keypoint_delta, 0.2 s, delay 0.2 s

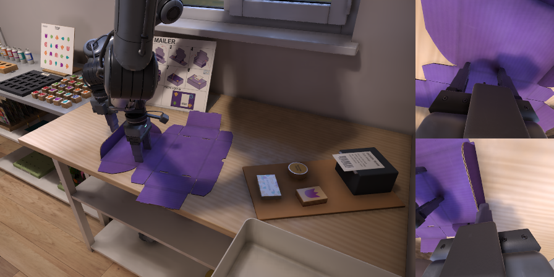R -353 562 934, 9 100 -2, -96 9 27, 0. L -239 604 837, 0 100 0, 21 0 98, 64. Base. Camera 619, -2 55 83, 100 3 0

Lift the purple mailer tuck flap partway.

R480490507495501501487500503 L502509498499501503499499494 B500500500
